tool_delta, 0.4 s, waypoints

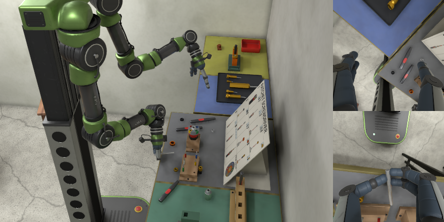R -67 1351 1354, -1 100 8, -12 -8 99, 3, tips 0 -10 129, 12 10 130, -12 10 131. L 163 1178 1755, 14 99 3, 46 -4 -89, 126, tips 0 75 145, 12 -74 147, -12 -74 147. Base. Camera 2223, -1 62 78, 100 2 0

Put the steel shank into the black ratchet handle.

R486499439463509538497t500509495i500493496m500494497 L500500500 B500500500
